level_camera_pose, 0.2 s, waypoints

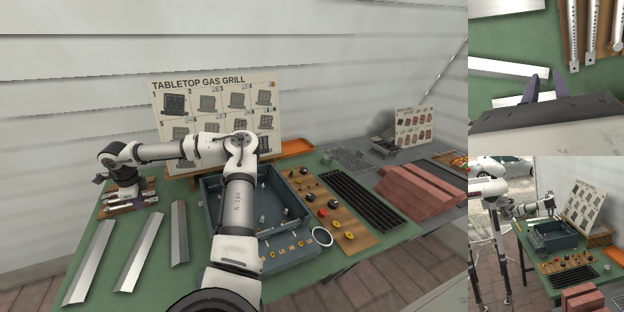R -350 498 349, -5 100 -2, -34 0 94, 27. Base. Head -19 38. Camera 1441, 0 62 79, 100 0 0
R413624337495600498466500594027 B500500500 E500500

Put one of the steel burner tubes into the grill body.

R400628342494600498465500594027
